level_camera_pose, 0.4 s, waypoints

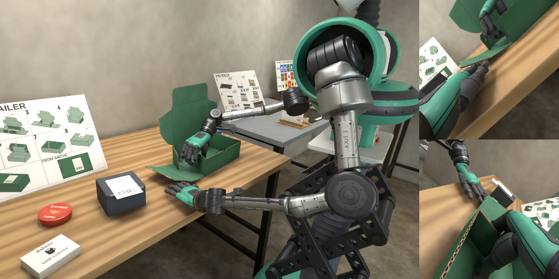R -28 499 990, -16 96 -21, -55 -26 -79, 44, tips 14 -18 121, 20 38 114, 5 44 116, -11 44 113, -29 82 111. L -35 568 792, -20 93 32, 51 38 -77, 30, tips 55 -104 74, 28 -144 96, 4 -154 102, -17 -145 97, -40 -123 85. Base. Camera 1308, 2 36 93, 100 -6 0
R493625498484596479445474421044t500500500i500500500m500500500r500500500l500500500 L491642448480593532551538423030t500500500i500500500m500500500r500500500l500500500 B500500500

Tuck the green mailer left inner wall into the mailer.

R494626498485596477449473419050t501498499i500506504 L491642448480592533551538423030t499500500i499499499
